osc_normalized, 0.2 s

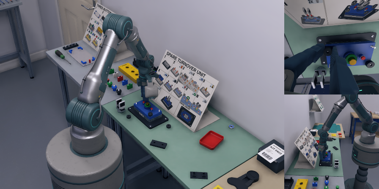R 545 117 927, -1 0 -100, -55 -83 1, 22. Base. Camera -745 -1081 2218, 59 56 -58, 68 -74 -2

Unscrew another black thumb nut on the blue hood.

[0.013, -0.010, 0.000, 0.009, -0.004, 0.374, 1.00, 0.000, 0.000, 0.000]
